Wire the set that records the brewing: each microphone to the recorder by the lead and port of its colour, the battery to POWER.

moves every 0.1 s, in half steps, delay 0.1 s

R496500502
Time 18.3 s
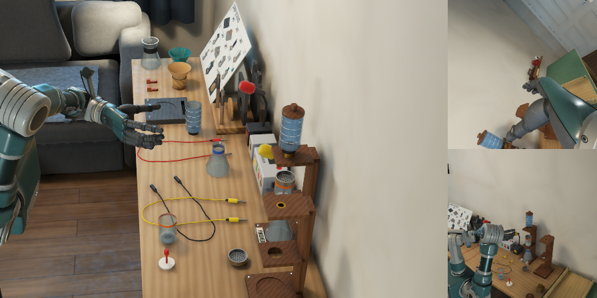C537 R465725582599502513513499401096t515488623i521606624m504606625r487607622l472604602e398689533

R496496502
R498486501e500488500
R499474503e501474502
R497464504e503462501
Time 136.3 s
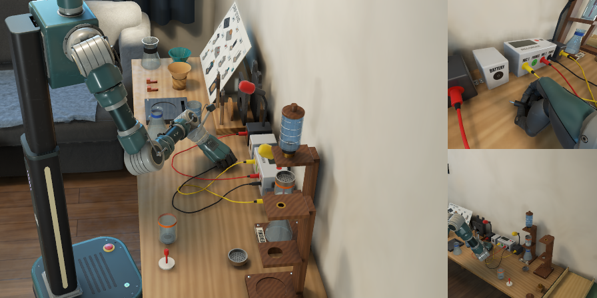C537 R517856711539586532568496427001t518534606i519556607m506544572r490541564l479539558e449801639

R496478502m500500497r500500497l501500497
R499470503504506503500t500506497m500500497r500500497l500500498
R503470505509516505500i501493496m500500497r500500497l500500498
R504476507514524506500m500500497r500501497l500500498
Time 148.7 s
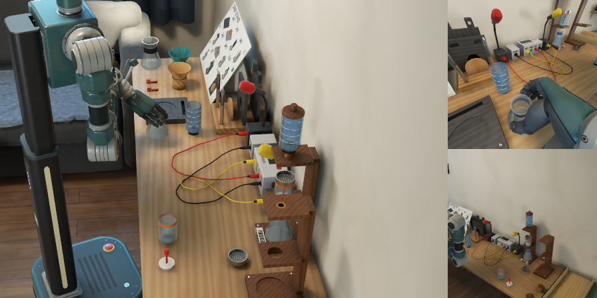C537 R450832748539581543574500432064t515507624i521586626m504587625r487587622l472588609e414809664

Rt500504500i500495500m500495500r500495500l500495500
Rt500504500i500495500m500495500r500495500l500494500
Rt500504500i500495500m500495500r500495500l500494500
Rt500504500i500495500m500495500r500495500l500494500
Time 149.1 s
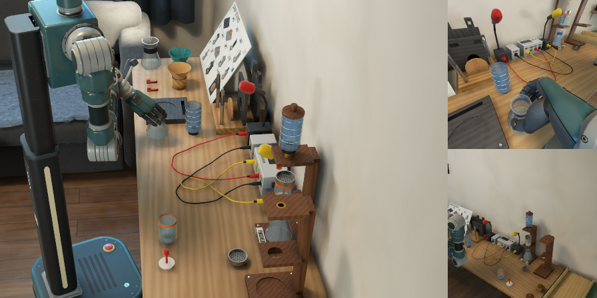C537 R450832748539581543574500432052t515512624i521579626m504580625r487580622l472580609e414809664

Rt499504500i500495500m500495500r500495500l500494500
Rt499504500i500494500m500495500r500495500l500494500
Rt500504500i500494500m500495500r500495500l500495500
Rt500505500i500494500m500495500r500495500l500495500
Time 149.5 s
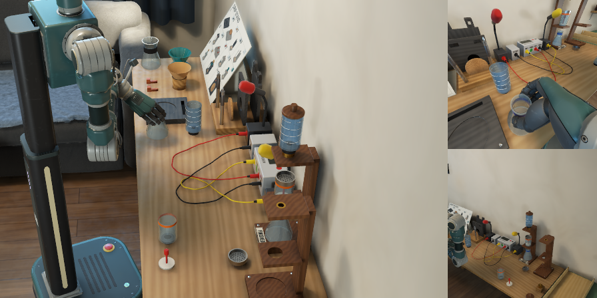C537 R450832748539581543574500432041t515517625i521573626m504574625r487575622l472573609e414809664

Rt500505500i500494500m500499500r500494500l500495500
Rt500504499i500498499m500499499r500494500l500497500
Rt501509498i500496499m500498499
Rt501515497i500494498m500496499
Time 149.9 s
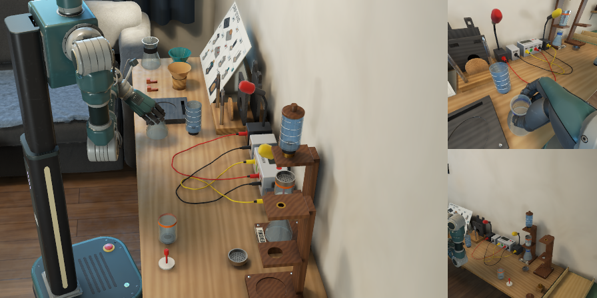C537 R450832748539581543574500432037t515519625i521569626m504571626r487568622l472567609e414809664

Ri500493498m500496499
R498494501t501515498i499491498m500494499r500498500l500499500
R498482501e514500506
R508470489t501514497e513500498
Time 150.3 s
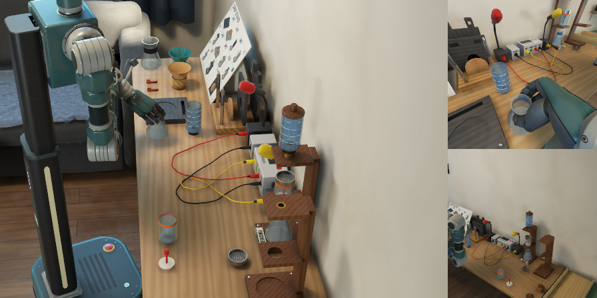C537 R450831748539582542574500432035t515521624i521570625m504571625r487565622l472567609e414809664

R526464472i500491498e491502482
R543466452e487502464
R555474439e509502451
R561482434499500498500e528500444
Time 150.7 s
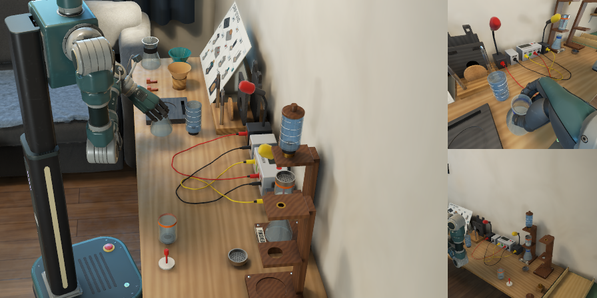C537 R455825743539582542574500432035t515520624i521570625m504571626r487564622l472566609e414810661

R566486434e533496441
R565488437e533492441
R563490438e527492442
R564494440e502494450
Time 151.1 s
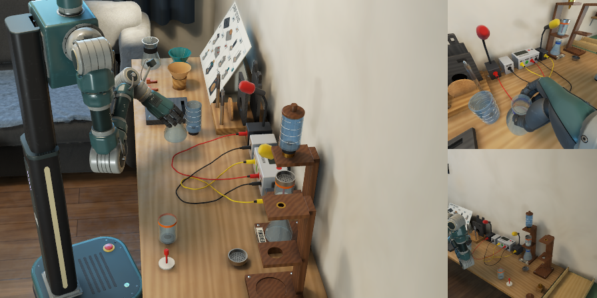C537 R469822729539582542574500432035t515521624i521570625m504571626r487564622l472566609e420809648

R563496442
R561498443
R564498444
R564500444
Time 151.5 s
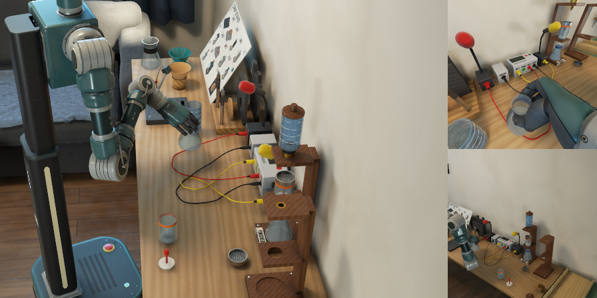C537 R483821716539582542574500432035t515521624i521570625m504571626r487564622l472566609e423807637

R563502447e529480450
R559502448e532478451
R559500448e527476455
R548500456e520480463
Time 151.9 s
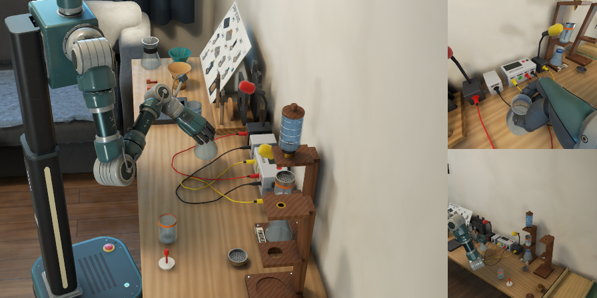C537 R498821704539582542574500432035t515521624i521570625m504571626r487564622l472566609e429803627

R532498471
R517498485
hold
hold
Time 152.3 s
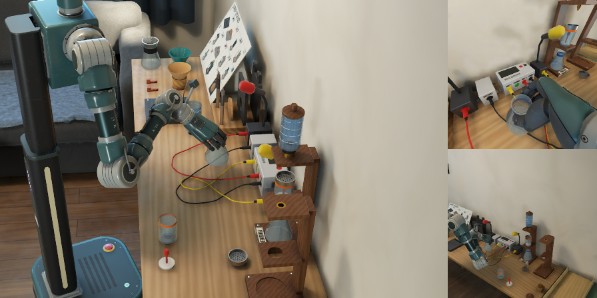C537 R506821697539582542573500432035t515521624i521570625m504571626r487564622l472566609e432800621

hold
hold
R496510502
R498520501
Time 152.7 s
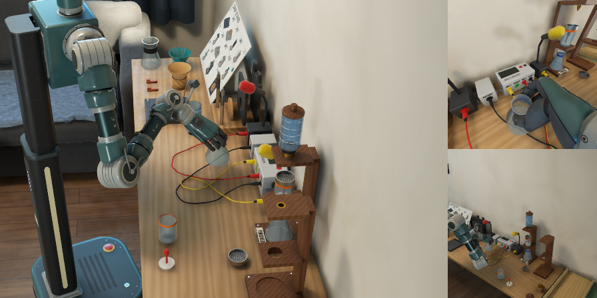C537 R506822697540582542573500432035t515521624i521570625m504571626r487564622l472566609e432800621

R499528498
R504530494
R508520485
R516508479t500514497m501494498e507486479
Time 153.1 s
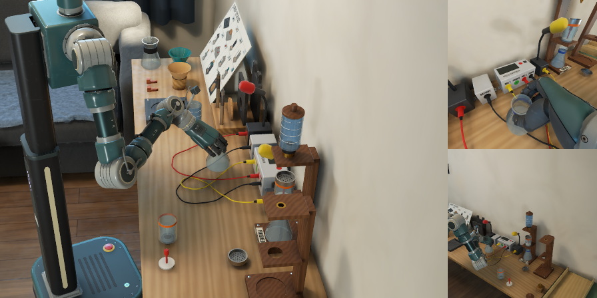C537 R507828696539582542573500432035t515521624i521570625m504571626r487564622l472566609e430800621

R516506479e509486478
R512510483
R505514491
R499514498
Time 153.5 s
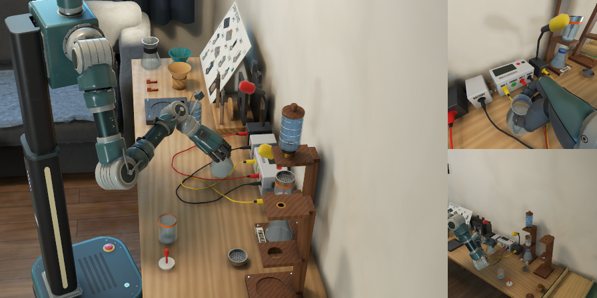C537 R510830692539582542573500432035t515520624i521569625m505571626r487564622l472566609e431798617

R496510502
hold
hold
Rt500511499i499494499m500495499r500499500
Rt500504500i500498500m500498500
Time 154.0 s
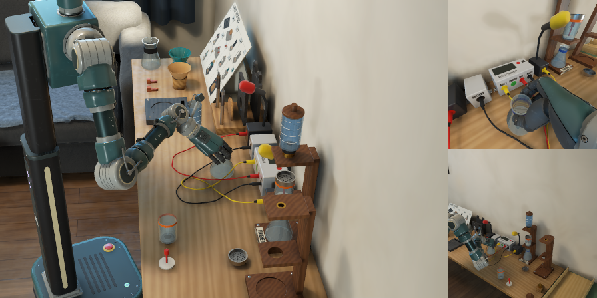C537 R511832692540581542573499432035t515520624i521569625m505571626r487564622l472566609e431798617

Rt500499500i500501500m500501500r500501500l500501500
Ri500501500m500501500r500502500l500502500
Rt500498500i500502500m500502500r500503500l500503500
Rt500498500i500502500m500503500r500503500l500503500
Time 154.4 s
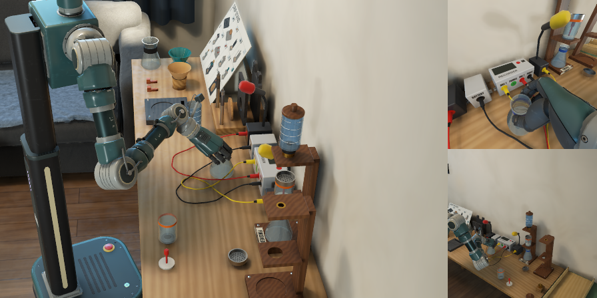C537 R510832692540582542573500432038t516518625i522571626m505572626r487564622l472567609e431798617

Rt500495500i500507500m500506500r500507500l500507500
Rt500490500i500512500m500511500r500514500l500517500
Rt500489500i500514500m500512500r500520500l500519500
hold
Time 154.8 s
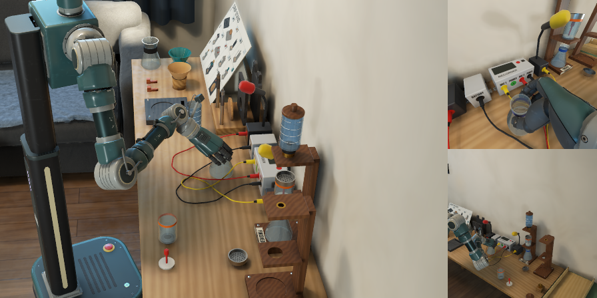C537 R510832692539582542573500432049t515514625i522578626m505579626r487572622l472576609e430798617

Rt500497500l501505500
Rl501501500
R497498499
R493488495
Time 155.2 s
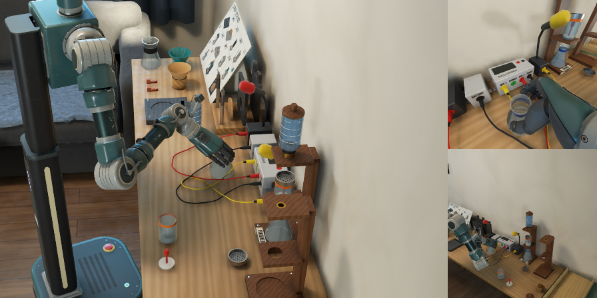C537 R510832692539582542573500432066t515506625i522587626m505587626r487588622l472589609e430798617

R488476488
R480460481
R475442477e499482467
R476428478e506480468
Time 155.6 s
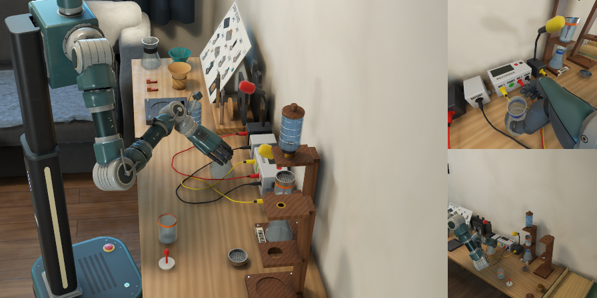C537 R508827690540582542573500432066t515506625i522587626m505587626r487588622l472590609e429797614

R480418483e514482478
R486408489e522486489
R490404494e531490500
R494406496e538494508
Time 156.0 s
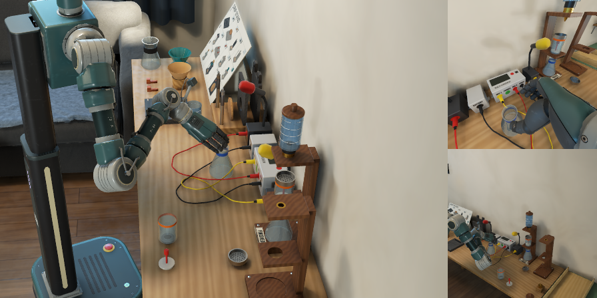C537 R504810685540582542573500432066t515506625i522587626m505587626r487588622l472590609e432793610

R495414498e541498515
R496436500e534498514
R496460502
R499480503
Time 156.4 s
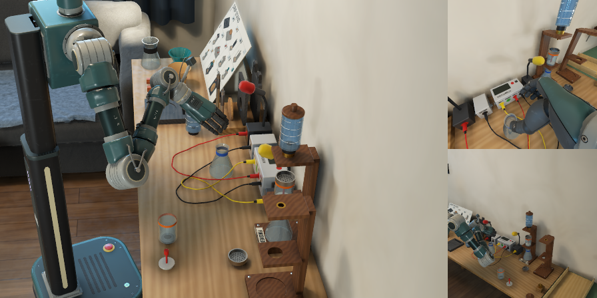C537 R503792685539582542573500432066t515506625i522587626m505587626r487588622l472590609e440793613

hold
hold
hold
hold
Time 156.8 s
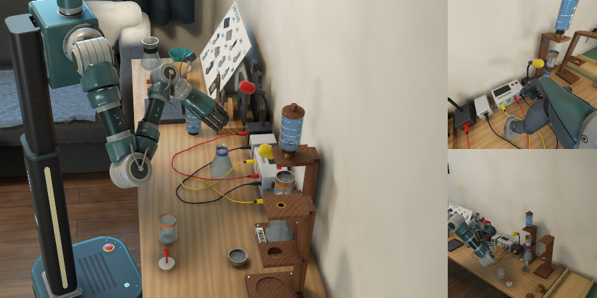C537 R504790685539582542573500432066t515506625i522587626m505587626r487588622l472590609e442793614

hold
hold
hold
hold
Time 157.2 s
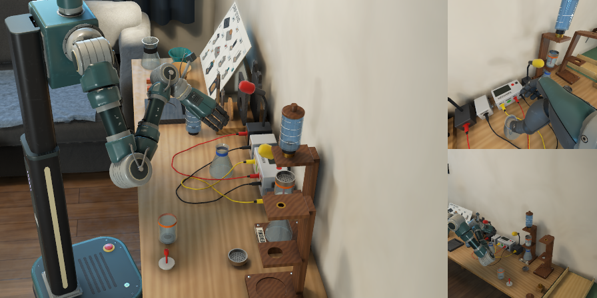C537 R504790685539582542573500432066t515506625i522587626m505587626r487588622l472590609e442793614

hold
hold
hold
hold
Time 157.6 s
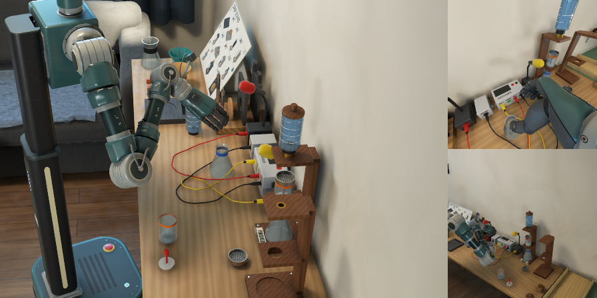C537 R503790685539582542573500432066t515506625i522587626m505587626r487588622l472590609e442793614

done
